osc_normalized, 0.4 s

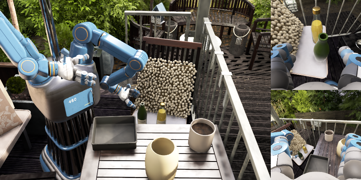R 460 -75 1195, 36 91 -18, 90 -39 -18, 115, tips 0 -72 116, 15 70 117, -15 70 117. L 240 358 666, 66 53 -53, 63 -78 0, 95, tips 0 60 116, 15 -58 117, -15 -58 117. Camera 1256 -507 1751, -61 52 -60, 65 76 0

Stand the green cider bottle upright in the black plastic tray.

[0.000, 0.000, 0.000, 0.000, 0.000, 0.000, -1.00, 0.000, 0.000, 0.000, 0.000, 0.000, 0.000, 0.000, 0.000, 0.000, -0.039, -0.045, -0.089, 0.036, -0.035, 0.034, -0.67, 0.000, 0.000, 0.000, 0.000, 0.000, 0.000, 0.000, 0.000, 0.000]
